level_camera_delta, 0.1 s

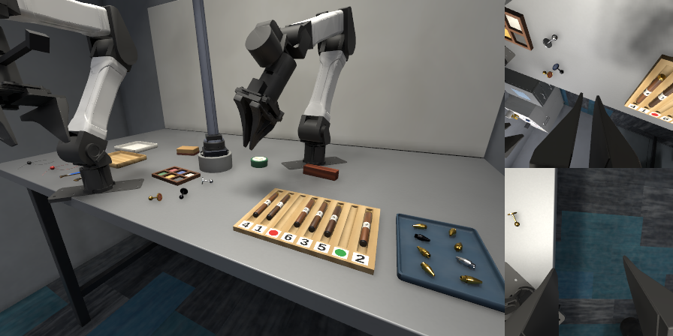R -343 72 375, 26 94 -23, -25 -17 -95, 75. L -9 131 536, -51 80 -32, 77 26 -58, 15. Camera 238, -1 33 94, 100 2 0

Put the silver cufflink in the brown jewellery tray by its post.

R500500500 L473505509489524497500
